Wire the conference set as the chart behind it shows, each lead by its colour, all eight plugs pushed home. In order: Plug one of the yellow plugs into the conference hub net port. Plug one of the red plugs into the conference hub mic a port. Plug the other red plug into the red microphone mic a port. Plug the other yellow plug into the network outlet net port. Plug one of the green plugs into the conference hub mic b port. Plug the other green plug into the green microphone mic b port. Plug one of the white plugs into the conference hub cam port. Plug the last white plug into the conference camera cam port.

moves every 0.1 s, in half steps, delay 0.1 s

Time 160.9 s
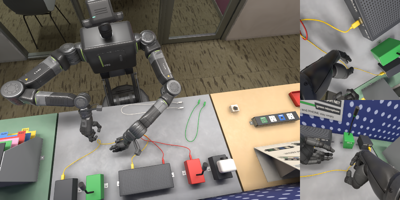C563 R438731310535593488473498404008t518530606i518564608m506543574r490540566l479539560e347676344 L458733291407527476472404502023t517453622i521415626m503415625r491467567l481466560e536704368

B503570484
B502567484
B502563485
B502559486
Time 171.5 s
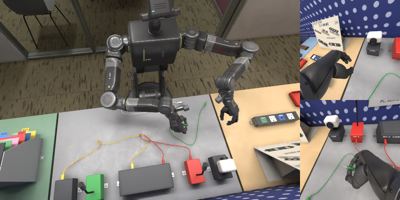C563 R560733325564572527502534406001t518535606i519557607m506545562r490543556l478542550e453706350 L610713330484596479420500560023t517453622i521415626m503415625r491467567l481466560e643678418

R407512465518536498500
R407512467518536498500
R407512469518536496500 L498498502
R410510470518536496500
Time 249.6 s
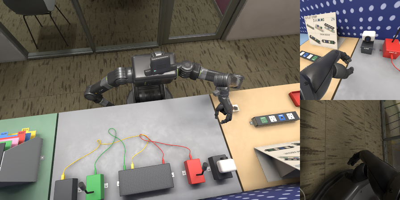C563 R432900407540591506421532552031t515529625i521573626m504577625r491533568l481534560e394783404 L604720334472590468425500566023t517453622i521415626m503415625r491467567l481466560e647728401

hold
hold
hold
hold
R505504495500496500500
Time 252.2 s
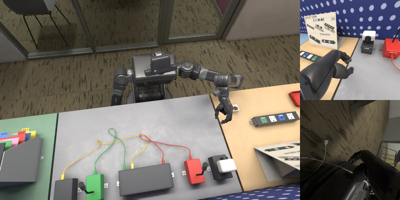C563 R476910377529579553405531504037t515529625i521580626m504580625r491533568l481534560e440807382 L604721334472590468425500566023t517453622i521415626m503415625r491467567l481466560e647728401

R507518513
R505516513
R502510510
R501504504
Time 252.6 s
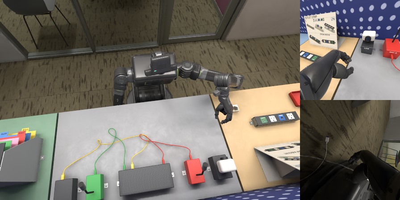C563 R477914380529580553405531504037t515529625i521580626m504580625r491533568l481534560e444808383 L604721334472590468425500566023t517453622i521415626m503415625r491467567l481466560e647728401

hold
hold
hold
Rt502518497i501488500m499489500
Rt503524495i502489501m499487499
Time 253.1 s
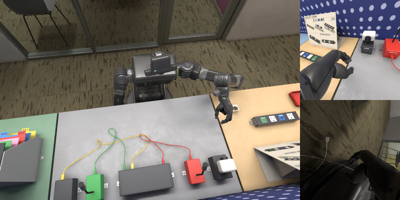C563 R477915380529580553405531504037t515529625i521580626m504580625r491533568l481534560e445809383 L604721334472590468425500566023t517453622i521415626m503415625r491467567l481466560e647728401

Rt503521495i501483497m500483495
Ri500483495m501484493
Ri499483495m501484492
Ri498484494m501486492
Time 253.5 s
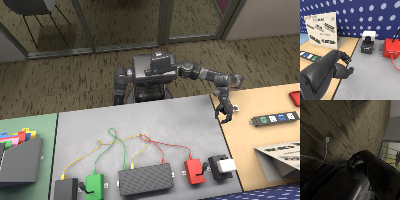C563 R477915380529580553405531504000t518551620i522564624m504561621r491533568l481534560e445809383 L604721334472590468425500566023t517453622i521415626m503415625r491467567l481466560e647728401

Ri498484494m500487493
Ri499484493m500488493
Ri500484493m501490494
Ri499484493
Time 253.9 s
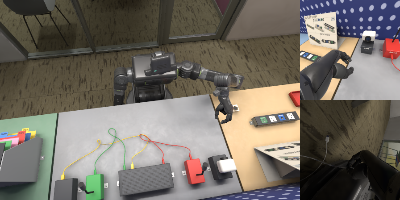C563 R477915380529580553405531504000t517547622i522557622m505545613r491533568l481534560e445809383 L604721334472590468425500566023t517453622i521415626m503415625r491467567l481466560e647728401

Ri498485492
Ri497485492
hold
Ri498485492
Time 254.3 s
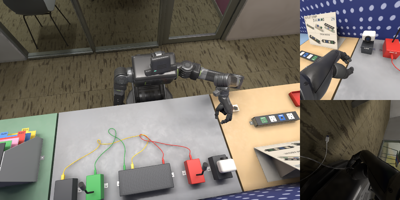C563 R477915380529580553405531504000t516544622i522554621m505542611r491533568l481534560e445809383 L604721334472590468425500566023t517453622i521415626m503415625r491467567l481466560e647728401

hold
Ri501486492
hold
hold
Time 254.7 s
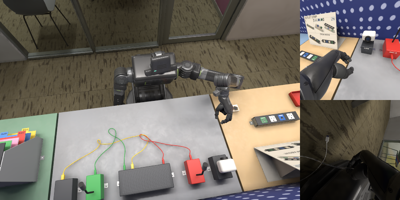C563 R477915380529580553405531504000t516543623i518551620m505541611r491533568l481534560e445809383 L604721334472590468425500566023t517453622i521415626m503415625r491467567l481466560e647728401

hold
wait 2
R500488492
R499476486
R498468480498500498500
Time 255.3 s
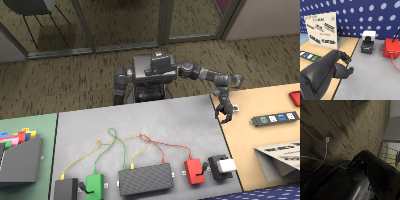C563 R477913379529580553405531504000t516542623i518551619m505541610r491533568l481534560e445808383 L604721334472590468425500566023t517453622i521415626m503415625r491467567l481466560e647728401

R496466482496500499500
R496460482491502498500
R494452483489502496500
R494444483485502495500
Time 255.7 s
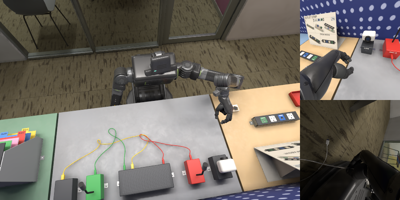C563 R477906376530582550405532504000t516542623i518551619m505541610r491533568l481534560e438806382 L604721334472590468425500566023t517453622i521415626m503415625r491467567l481466560e647728401

R493442485482500494500
R493440487482502494500
R494444489482502494500e448480513
R496460493
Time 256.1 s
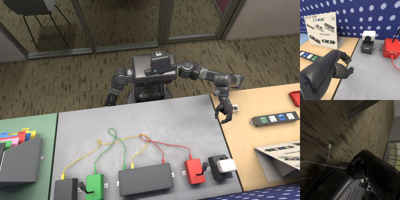C563 R476895372533586540407536500000t516542623i518551619m505541610r491533568l481534560e426802382 L604721334472590468425500566023t517453622i521415626m503415625r491467567l481466560e647728401

R498482498493500497500
hold
R500500500500500500500
R500500500
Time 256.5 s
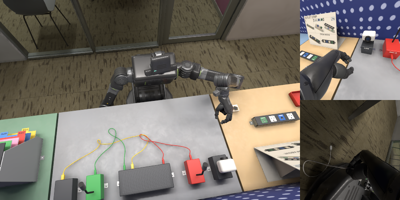C563 R475892371535587536407537499000t516542623i518551619m505541610r491533568l481534560e422801384 L604721334472590468425500566023t517453622i521415626m503415625r491467567l481466560e647728401

hold
hold
Rm500491489
Rm500489488
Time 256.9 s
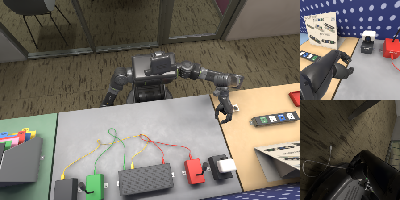C563 R475892371534587536407537499000t516542623i518551619m505541610r491533568l481534560e422801383 L604721334472590468425500566023t517453622i521415626m503415625r491467567l481466560e647728401

Rm500489488
Rm500491488
Ri502489493
hold
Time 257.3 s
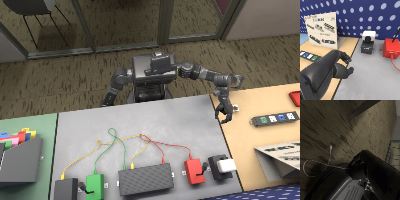C563 R475892371534587536407537499000t516541624i518549619m505535604r491533568l481534560e422801383 L604721334472590468425500566023t517453622i521415626m503415625r491467567l481466560e647728401

Rm500493489
hold
Rm500495490
hold
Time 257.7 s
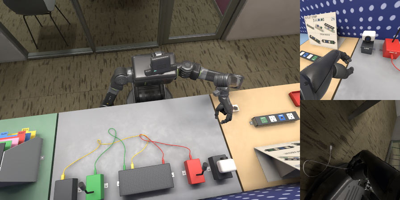C563 R475892371534587536407537499000t517541624i520548618m505533600r491533568l481534560e422801383 L604721334472590468425500566023t517453622i521415626m503415625r491467567l481466560e647728401

Rm501496491
Rm501497491
hold
Rm500497491r500503511
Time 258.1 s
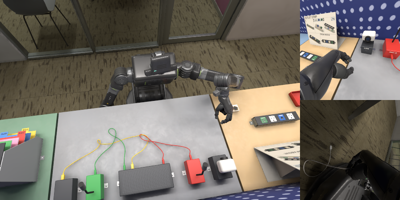C563 R475892371534587536407537499000t517541624i520548618m505532596r491533568l481534560e422801383 L604721334472590468425500566023t517453622i521415626m503415625r491467567l481466560e647728401

Rm500497491
Rr499503511
Rm500498492r499501507
Rm500498492r500500506
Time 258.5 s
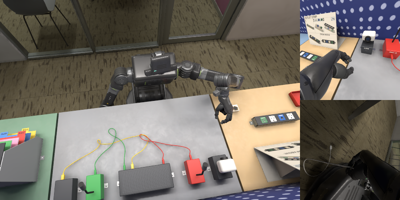C563 R475892371534587536407537499000t517541624i520549618m505532592r490535579l481534560e422801383 L604721334472590468425500566023t517453622i521415626m503415625r491467567l481466560e647728401

Rm501498492r500500506
Rm501498492r500500506
Rm501499492r500500506
Rm500499492r500500506
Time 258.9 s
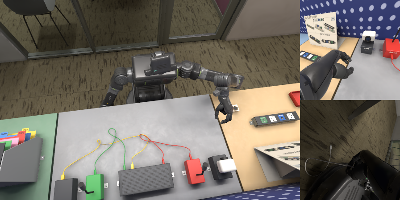C563 R475892371534587536407537499000t517541624i520549618m505532588r490534585l481534560e422801383 L604721334472590468425500566023t517453622i521415626m503415625r491467567l481466560e647728401

Rm500499492r500501506
Rm500499492r500501506
Rm501499492r500502506
Rm501500493r500502506
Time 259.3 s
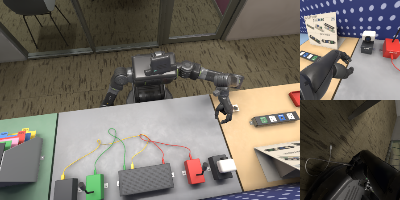C563 R475892371534587536407537499000t516541624i520549618m505533583r491533591l481534560e422801383 L604721334472590468425500566023t517453622i521415626m503415625r491467567l481466560e647728401

Rm500500493r500502506
Rm500501494r500502506
Rm500501494r499502506
Rm500501496r499502505
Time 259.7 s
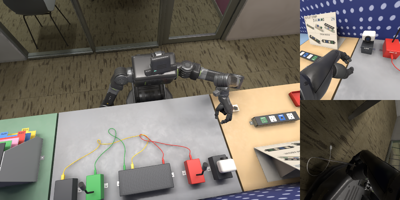C563 R475892371534587536407537499000t516541624i520549618m505535576r491534597l481534560e422801383 L604721334472590468425500566023t517453622i521415626m503415625r491467567l481466560e647728401

Rm500501497
Rr500501502
hold
hold
R479496508500506500500
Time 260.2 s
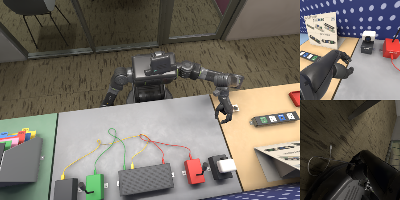C563 R475892371534587536407537499000t516541624i520549618m505536573r490535601l481534560e422801383 L604721334472590468425500566023t517453622i521415626m503415625r491467567l481466560e647728401

R457490517498512500500
R432486527498520502500
R423482531497524503500
R413482535497526503500
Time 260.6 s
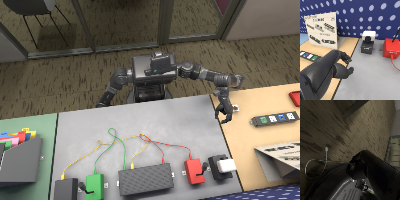C563 R467890375537587532407536507000t516541624i520549618m505536572r490535601l481534560e416798386 L604721334472590468425500566023t517453622i521415626m503415625r491467567l481466560e647728401

R412482537498526502500
R414482539498526502500
R417484542498526502500
R423488551497526503500
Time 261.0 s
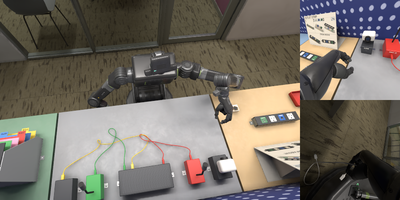C563 R450887381540589524409535523000t516541624i520549618m505536572r490535601l481534560e402789393 L604721334472590468425500566023t517453622i521415626m503415625r491467567l481466560e647728401

R427492561497526503500
R433498569499524504500
R440500572499524504500
R442502576498524502500
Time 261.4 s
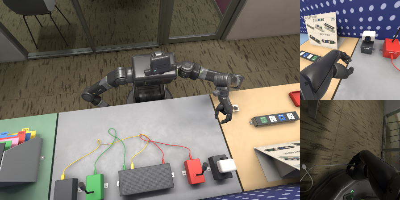C563 R436886393541590515414533538000t516541624i520549618m505536572r490536601l481534560e392779400 L604721334472590468425500566023t517453622i521415626m503415625r491467567l481466560e647728401

R444502575497524503500
R453502565498520502500
R462500553498516502500
R478498529
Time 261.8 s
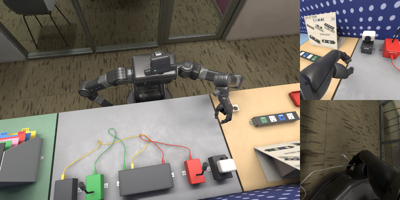C563 R426887406541591508420532550000t516541624i520549618m505536572r490536601l481534560e387772405 L604721334472590468425500566023t517453622i521415626m503415625r491467567l481466560e647728401

hold
hold
hold
L500498502
